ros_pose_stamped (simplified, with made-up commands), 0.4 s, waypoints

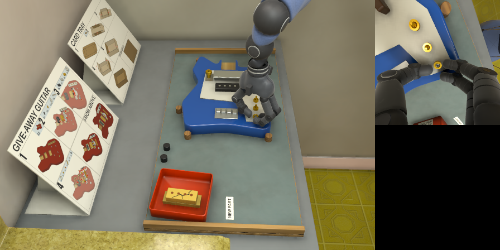R 669 -204 60, -1 0 -100, -94 33 1, 16, tips 0 -21 159, 15 20 161, -15 16 159. Base. Camera 490 762 911, 29 -68 -67, -93 -35 -5
pose: {position: {x: 0.6690, y: -0.2042, z: 0.0598}, orientation: {x: 0.580, y: -0.815, z: -0.001, w: 0.004}}
gripper: {position: 0.0165}
thumb: {thumb_x: 0.0000, thumb_y: -0.0211, thumb_z: 0.1585}
index: {index_x: 0.0152, index_y: 0.0197, index_z: 0.1609}
middle: {middle_x: -0.0152, middle_y: 0.0160, middle_z: 0.1592}
base: {forward: 0.0000, left: 0.0000, turn_left: 0.000}

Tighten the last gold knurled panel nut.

pose: {position: {x: 0.6632, y: -0.2055, z: 0.0598}, orientation: {x: 0.847, y: -0.532, z: -0.005, w: 0.002}}
gripper: {position: 0.0164}
thumb: {thumb_x: 0.0000, thumb_y: -0.0206, thumb_z: 0.1586}
index: {index_x: 0.0152, index_y: 0.0187, index_z: 0.1599}
middle: {middle_x: -0.0152, middle_y: 0.0179, middle_z: 0.1598}
base: {forward: 0.0001, left: 0.0000, turn_left: 0.000}
